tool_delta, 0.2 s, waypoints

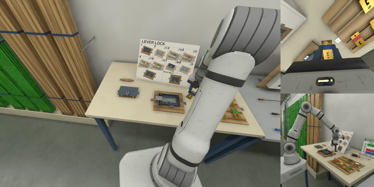R 343 549 495, 1 100 0, 68 -1 -73, 33. Base. Camera 1506, 0 75 66, 100 0 0

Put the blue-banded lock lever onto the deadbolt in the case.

R457470499501500539467 B500500500
